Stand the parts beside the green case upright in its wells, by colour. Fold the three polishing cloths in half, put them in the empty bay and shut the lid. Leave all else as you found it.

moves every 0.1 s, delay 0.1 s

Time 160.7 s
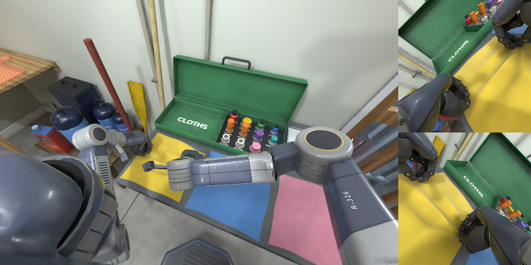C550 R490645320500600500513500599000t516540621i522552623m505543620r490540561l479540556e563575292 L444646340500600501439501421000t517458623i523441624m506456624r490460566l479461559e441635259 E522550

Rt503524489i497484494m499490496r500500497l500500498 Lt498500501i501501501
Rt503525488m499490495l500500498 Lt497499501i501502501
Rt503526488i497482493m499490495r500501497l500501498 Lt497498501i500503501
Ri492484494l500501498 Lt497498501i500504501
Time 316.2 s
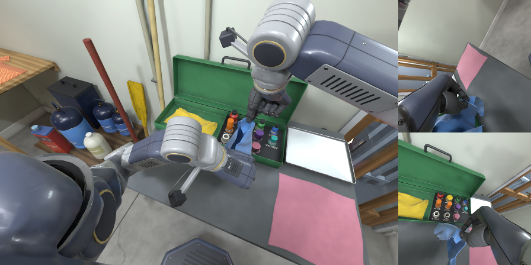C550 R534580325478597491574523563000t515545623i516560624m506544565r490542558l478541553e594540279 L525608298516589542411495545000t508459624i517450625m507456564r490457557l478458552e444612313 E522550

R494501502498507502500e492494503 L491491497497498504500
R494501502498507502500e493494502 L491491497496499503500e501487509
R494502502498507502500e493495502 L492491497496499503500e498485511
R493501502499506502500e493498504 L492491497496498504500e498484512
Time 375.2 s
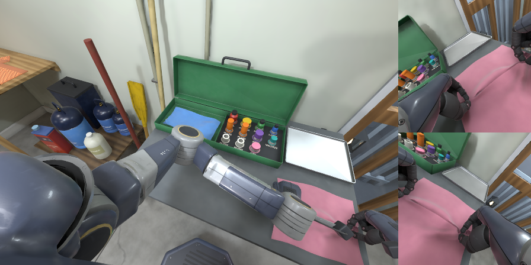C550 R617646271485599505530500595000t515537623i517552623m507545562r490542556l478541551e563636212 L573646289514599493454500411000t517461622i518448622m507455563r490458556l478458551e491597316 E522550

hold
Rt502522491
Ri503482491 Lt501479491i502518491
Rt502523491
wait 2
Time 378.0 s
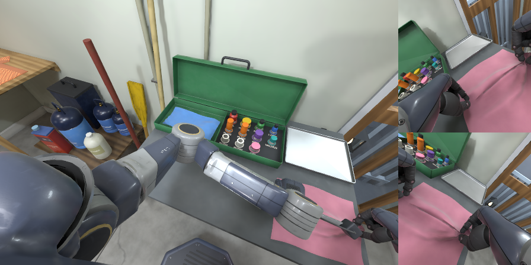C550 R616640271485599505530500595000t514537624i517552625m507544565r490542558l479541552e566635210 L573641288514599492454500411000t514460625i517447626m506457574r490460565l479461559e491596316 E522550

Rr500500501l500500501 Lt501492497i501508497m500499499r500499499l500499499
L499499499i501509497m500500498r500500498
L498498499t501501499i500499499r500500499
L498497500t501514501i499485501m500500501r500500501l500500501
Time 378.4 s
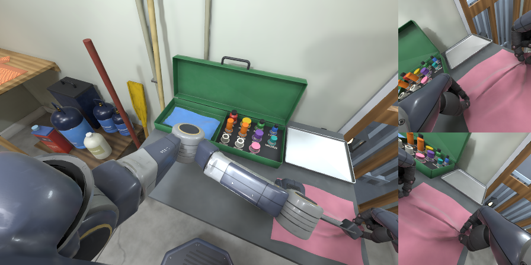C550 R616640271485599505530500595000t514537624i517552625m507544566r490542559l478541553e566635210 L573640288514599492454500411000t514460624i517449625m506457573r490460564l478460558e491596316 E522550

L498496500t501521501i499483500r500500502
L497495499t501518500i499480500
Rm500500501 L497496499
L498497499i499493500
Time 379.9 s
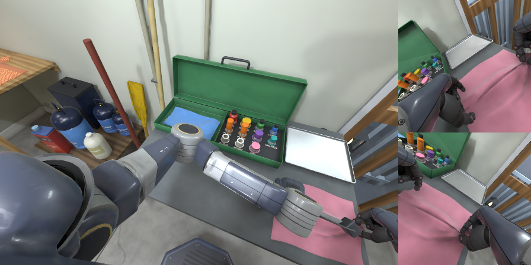C550 R616640271485599505530500595000t514537624i517552625m507544567r490542559l478541553e566635210 L573641289514599492454500411036t515488624i515418626m506456574r490460566l478460559e490596316 E522550

hold
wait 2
L499501499
L499503499
L499506499
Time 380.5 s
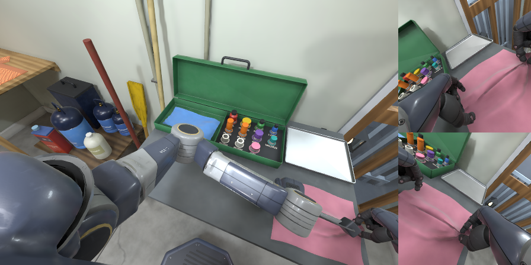C550 R616640271485599505530500595000t514537624i517552625m507544567r490542559l478541553e566635210 L573641289514599492454500411036t515488624i515418626m506456574r490460566l478460559e490596316 E522550

L499507500
L499506500
hold
L498501499
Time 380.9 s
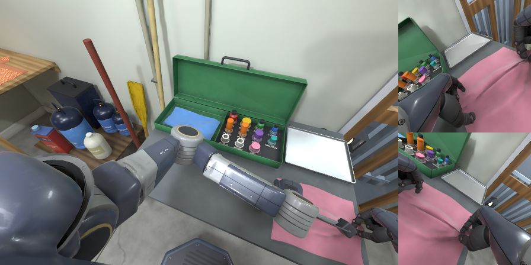C550 R616640271485599505530500595000t514537624i517552625m507544567r490542559l478541553e566635210 L573644289514599492454500411036t515488624i515418626m506456574r490460566l478460559e490597316 E522550

hold
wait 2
L499500499
L499502499
L500503499
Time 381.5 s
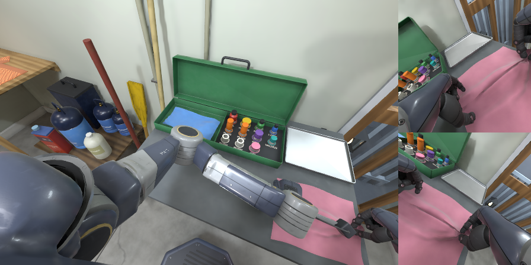C550 R616640271485599505530500595000t514537624i517552625m507544567r490542559l478541553e566635210 L573644289514599492454500411036t515488624i515418626m506456574r490460566l478460559e490598315 E522550

L500502500
L499502500
L499502500
L499503499
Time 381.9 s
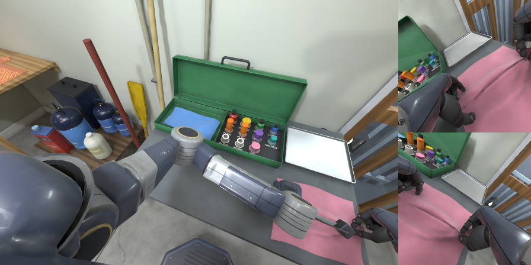C550 R616640271485599505530500595000t514537624i517552625m507544567r490542559l478541553e566635210 L573645289514599492454500411037t515489624i515418625m506456574r490460566l478460559e490598315 E522550

hold
hold
hold
hold
hold
L499502499
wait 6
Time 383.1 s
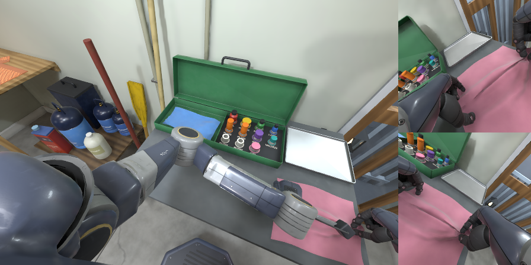C550 R616640271485599505530500595000t514537624i517552625m507544567r490542559l478541553e567635210 L573645289514599493454500411037t515489624i515418625m506456574r490460566l478460559e490598315 E522550

hold
L499503500
L499503500499500501500
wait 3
Li500499500
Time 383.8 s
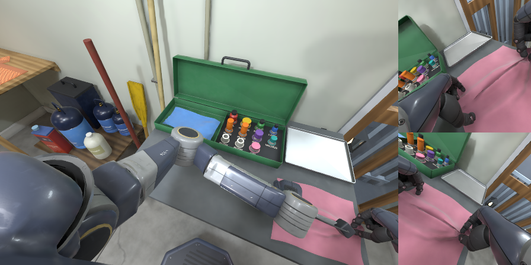C550 R616640271485599505530500595000t514537624i517552625m507544567r490542559l478541553e567635210 L573645289514599492454499411037t515489624i515418625m506456574r490460566l478460559e490598315 E522550

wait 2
Lt500508500i501490500
Lt500519499i501479499
Lt501525498i502473497
L499504500t500518498i501472495
Lt500505500i501484495
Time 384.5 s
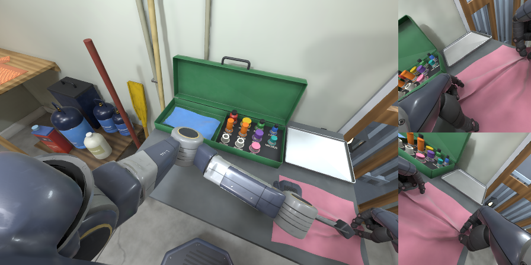C550 R616640271485599505530500595000t514537624i517552625m507544567r490542559l478541553e567635211 L573646289513599492454499411068t515510623i516398624m506456574r490460566l478460559e490598315 E522550

Li500494498
L498501499t500497501i500501500
L499502499t500496501i499507503
Lt499495501i498509503
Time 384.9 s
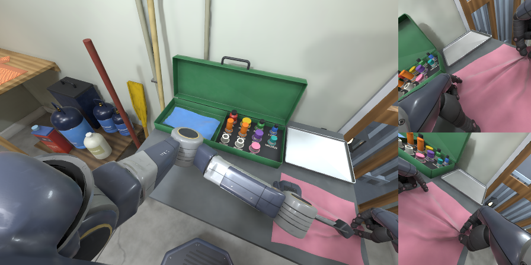C550 R616640271485599505530500595000t514537624i517552625m507544567r490542559l478541553e567635210 L573646289513599491454498411075t515513623i516389621m506456574r490460566l478460559e490599315 E522550

Lt499494502i498510504
L498503499i499511504
Lt500494502i500511504
L498504499t500493502i500507502
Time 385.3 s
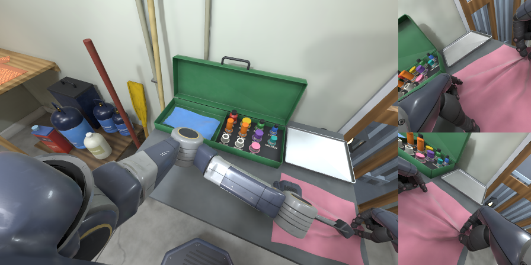C550 R616640271485599505530500595000t514537624i517552625m507544567r490542559l478541553e566635210 L573646289514599492454499411072t515512623i515394623m506456574r490460566l478460559e490599315 E522550

Lt500487503i500510503m500500499r500500499l501500499
Lt500479504i500517504m500500497r500500497l501500497
Lt500475504i500522505
L498504500t500481502i500516504m500500497r500500497
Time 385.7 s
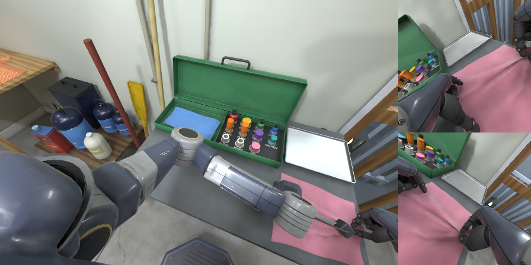C550 R617640271485599505530500595000t514537624i517552625m507544567r490542559l478541553e567635211 L574646289514599492454499411063t515505625i515399625m506456572r490460564l479460557e490599315 E522550

L498504499t500489501i500509502m500500497r500500497l501500498
Lt500495500i500504501m500500497l501500498
L498504499t500497500i500503501m500500497r500500497l500500498
Lt500498500i500502501m500500497r500499498l500499498
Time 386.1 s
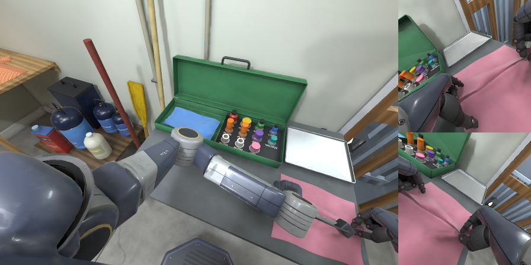C550 R616640271485599505530500595000t514537624i517552625m507544567r490542559l478541553e567635210 L574646289514599492454499411058t516501625i515400626m506456568r490460561l479460555e490599315 E522550

Lt500499500i500501500m500500499l500499499
Lm500500501r500499501l500500501
Lt499500500i500499500m500500503r500500502l500501502
Lm500500503r500500503l500501503
L499499500500500500500m500500503
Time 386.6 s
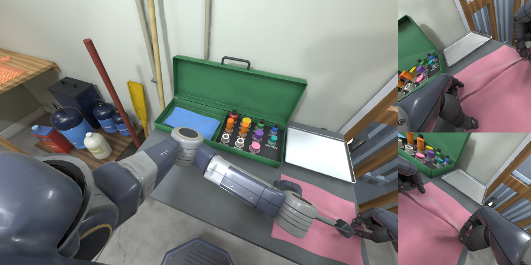C550 R616640271485599505530500595000t514537624i517552625m507544567r490542559l478541553e567635210 L574646289514599492454499411058t516502625i515401626m506456569r490459561l479460555e490599315 E522550

L498499500t500501500i500498500r500500502l500500502
L498495500m500500502
L498488500t500501500r500500502
L499485501t500506499i500498499m500500503r500500502l500500502
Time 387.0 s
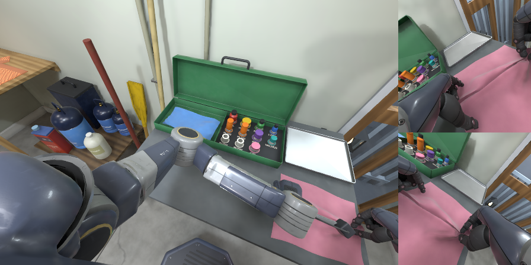C550 R616640271485599505530500595000t514537624i517552625m507544567r490542559l478541553e566635210 L573644289514599492454499411060t515503625i516400625m506456572r490459563l478460558e490598315 E522550

L499489500t500506499
L499494500r500500502
L499497500500501500500
hold
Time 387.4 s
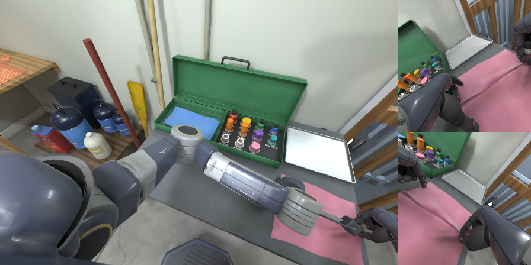C550 R616640271485599505530500595000t514537624i517552625m507544567r490542559l478541553e566635210 L573640290514599492454499411066t515508624i516398625m506456574r490459565l478461559e490597316 E522550

L499499499500500500500
L499500499
hold
Lt500491501i500511501
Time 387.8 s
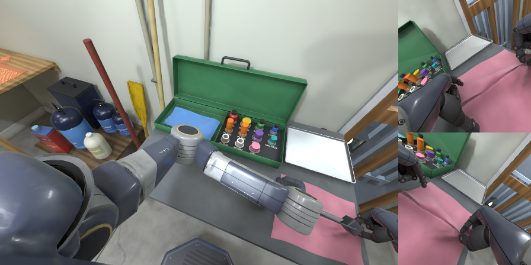C550 R616640271485599505530500595000t514537624i517552625m507544567r490542559l478541553e566635210 L573640289513599492453499412067t515509624i516398624m506456574r490459566l478460559e490597316 E522550

Lt500486501i500515501
Lt500487500i500514500
Lt500491500i500512500
Lt499490499i499512500
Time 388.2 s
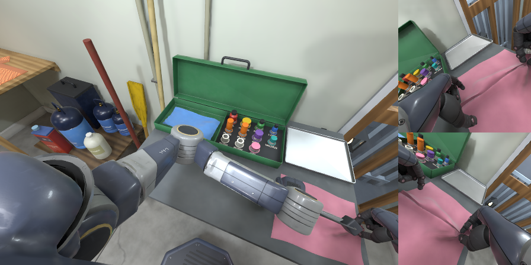C550 R616640271485599505530500595000t514537624i517552625m507544567r490542559l478541553e566635210 L573640289513599492453499412043t515494625i516415625m506456574r490459566l478460559e490597316 E522550

Lt499488500i499511500
Lt500489500i500505500
Lt501500500i500503500
Lt501493499i501512498m500500498r500500498l501500499
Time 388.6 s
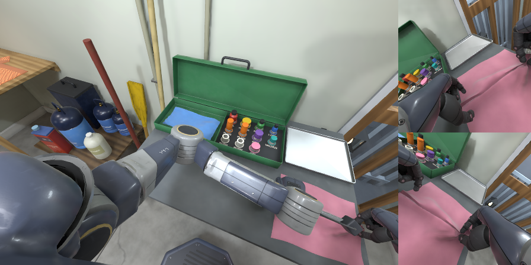C550 R616640271485599505530500595000t514537624i517552625m507544567r490542559l478541553e566635210 L573640289513599492453499412027t515483625i515425625m506456574r490459566l478460559e490597316 E522550

Lt500497500i500502500m500500501r499500500l501500500
Lt500490499i501508499m500500499r500500499l501500499
Lt499500500i499496501m500500501r500500501l500500501
hold
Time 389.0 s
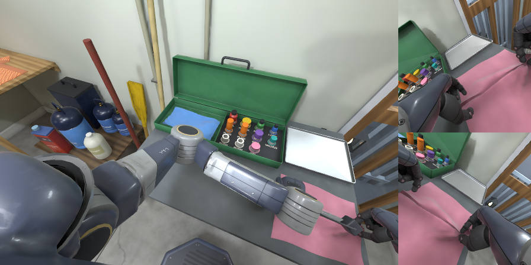C550 R616640271485599505530500595000t514537624i517552625m507544567r490542559l478541553e566635210 L573640289513599492453499412017t515476624i516432625m506456573r490460566l479461559e490597316 E522550

hold
Li500498500
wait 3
L499501500
L499503500
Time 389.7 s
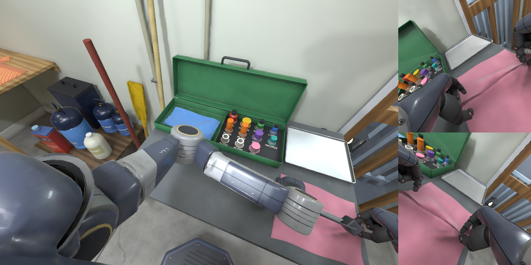C550 R616640271485599505530500595000t514537624i517552625m507544567r490542559l478541553e566635210 L573640289513599492453499412023t515479624i515427625m506456574r490460566l479461560e490597316 E522550

L499506500
L499509501
L499508501
L499504500
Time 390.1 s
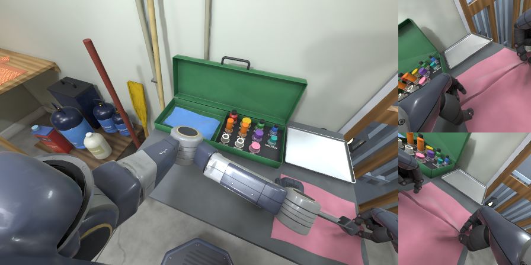C550 R616640271485599505530500595000t514537624i517552625m507544567r490542559l478541553e566635210 L573644290513599492453499412023t515480624i515427625m506456574r490460566l479461560e489598315 E522550

L499501500
hold
hold
hold
L499501499
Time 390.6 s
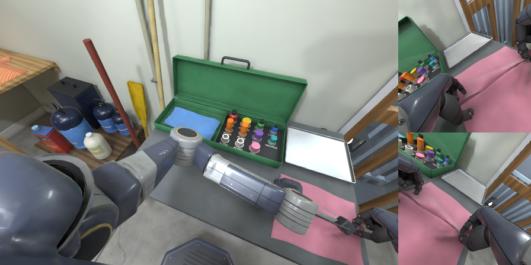C550 R616640271485599505530500595000t514537624i517552625m507544567r490542559l478541553e566635210 L573644290513599492453499412023t515480624i515427625m506456574r490460566l479461560e489599315 E522550

L500503499
L500504499
L499504499
L499504499
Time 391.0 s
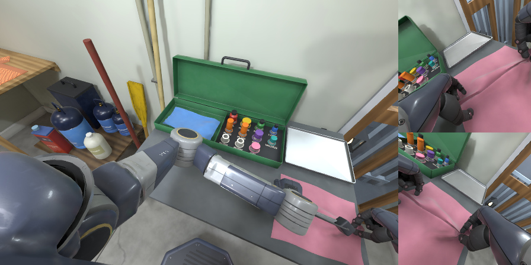C550 R616640271485599505530500595000t514537624i517552625m507544567r490542559l478541553e567635210 L574645290514599492454500411023t515480624i515427625m506456574r490460566l479461560e490599315 E522550

hold
L499504498
Lt501500500
Li500499500
Li500498501
hold
Lt501499501
L499504499
hold
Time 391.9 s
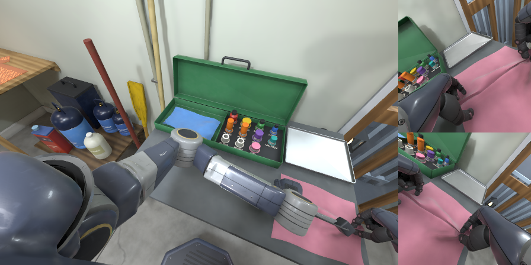C550 R617640271485599505530500595000t514537624i517552625m507544567r490542559l478541553e567635211 L574645290514599492453500411023t515479625i515427626m506456574r490460566l479461560e490599315 E522550

L499504499
L499503499
Li500497500
hold
Lt501500500
hold
Lt500494499i500503500
Li500504500
Li500505500
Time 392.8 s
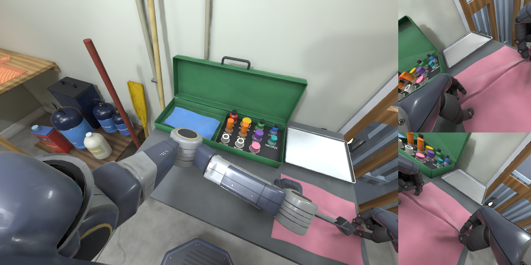C550 R616640271485599505530500595000t514537624i517552625m507544567r490542559l478541553e567635210 L574645290514599492453499411020t515477624i515428625m506456574r490460566l479461560e490599315 E522550

Lt500495500i500505500
Li500505500
L498504497t500497500i500506500
Lt500495500
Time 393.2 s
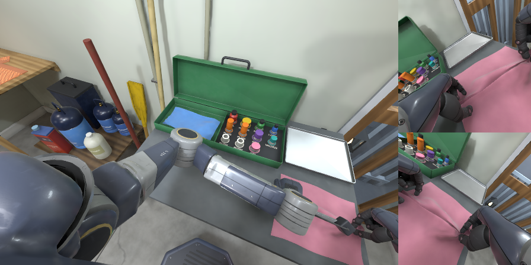C550 R616640271485599505530500595000t514537624i517552625m507544567r490542559l478541553e567635210 L574645291514599493454500411015t515473625i515430626m506456574r490460566l479461560e490599315 E522550

Li500502500
L498504498t500496500
Lt500495500
hold
L498503498t500494499
Lt500493499
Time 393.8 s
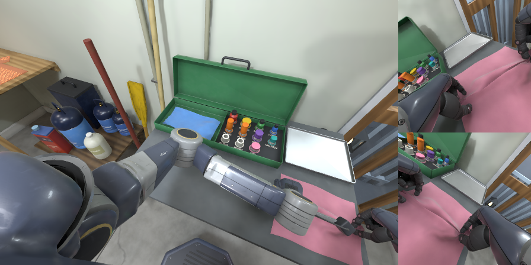C550 R616640271485599505530500595000t514537624i517552625m507544567r490542559l478541553e567635210 L574645290514599493453500411011t515469625i514429626m506456574r490460566l479461560e490599315 E522550

hold
L498504498t500496500
Lt500497500
Lt500497500
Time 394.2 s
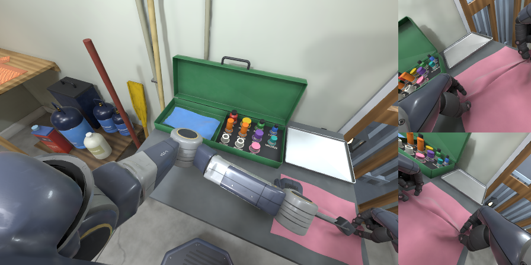C550 R616640271485599505530500595000t514537624i517552625m507544567r490542559l478541553e567635210 L574645291514599493454500411004t515462624i514430626m506456574r490460566l479461560e490599315 E522550

Lt500497500
Lt500497500
Lt500496500
Lt500495500
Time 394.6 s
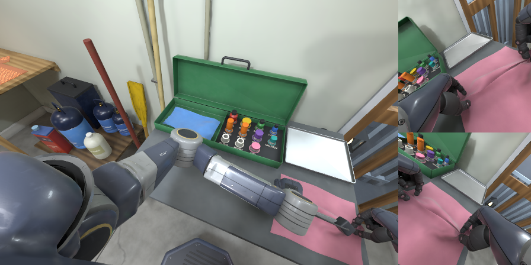C550 R616640271485599505530500595000t514537624i517552625m507544567r490542559l478541553e567635210 L574645291514599493454500411000t515458624i514430626m506456574r490460566l479461560e490599315 E522550

hold
Lt500496500
Lt500496498i501509498r500500499
Lt501486494i503521495m500500498r500500497l500500498
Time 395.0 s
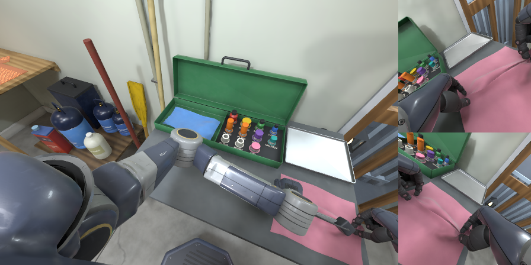C550 R616640271485599505530500595000t514537624i517552625m507544567r490542559l478541553e567635210 L574645291514599493454500411000t515455625i514430626m506456574r490460566l479461560e490599315 E522550

Lt502477489i504529490m500500497
Lt502479490i504526490m500500497r500500497l501500497
Lm500500497r500500497
L497504497m500500497r500500497l501499498
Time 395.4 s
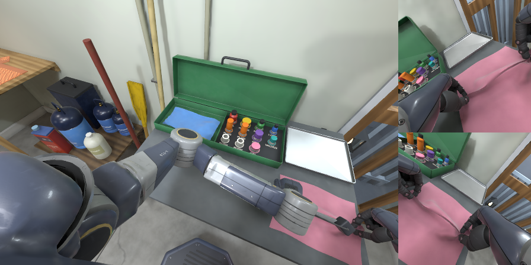C550 R616640271485599505530500595000t514537624i517552625m507544567r490542559l478541553e566635210 L574645290514599493454500411000t516449623i515435625m506456571r490460563l479460557e489599315 E522550

Lm500500497r500500497l500500498
Lm500500497r500500497l500500498
Lm500500497l500500498
Lm500500497r500499497l500499498
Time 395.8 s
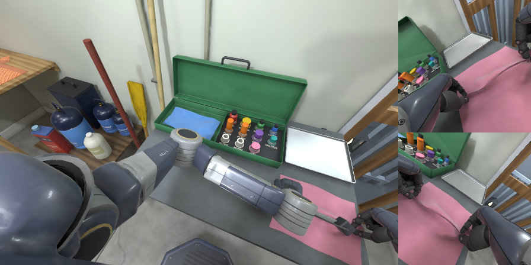C550 R616640271485599505530500595000t514537624i517552625m507544567r490542559l478541553e566635210 L574645291514599493454500411000t516449623i515435625m506456567r490460559l479460554e489599315 E522550

Lm500500497l500499498
Lm500500497l500499498
Lr499499499
Lm500499498l500499499
L499500499500500500500t502481491i504524491r499499499
Lt502483492i504523492r500499499
L498500498499500501500t502485493i504521493
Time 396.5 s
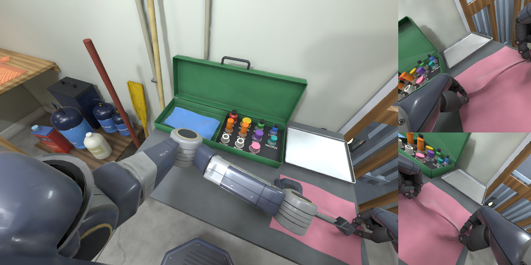C550 R616640271485599505530500595000t514537624i517552625m507544567r490542559l478541553e566635210 L574645291514599493454500411000t516449623i515435625m506455563r490458556l478458551e489599315 E522550

L498497498i504520493
L499493498t501486494r500499500
L500489499t500487494i502519494
L500489500t500487494
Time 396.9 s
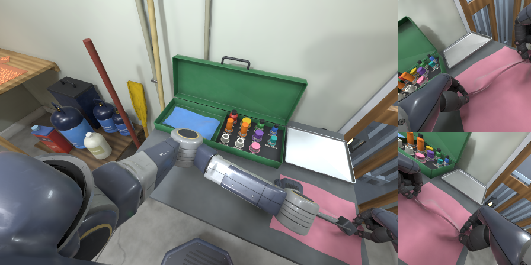C550 R616640271485599505530500595000t514537624i517552625m507544567r490542559l478541553e566635210 L574643290513599492454499411000t517449623i516435625m506455563r490457556l478458551e490598315 E522550

L500492500
L499495500i503518494
Lt501487494
hold
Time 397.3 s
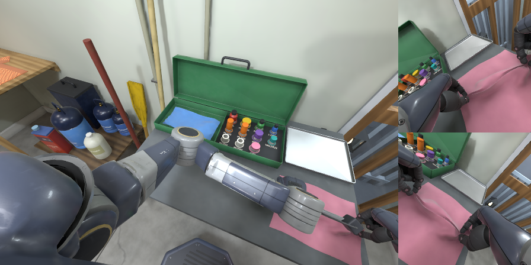C550 R616640271485599505530500595000t514537624i517552625m507544567r490542559l478541553e566635210 L574640290513599492454499411000t516450623i516436625m506455563r490457556l478458551e491598315 E522550

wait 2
R499498499 L499498499i502517494
R499496500 L499496499
R499493500 L499493499
R498490500 L499491500
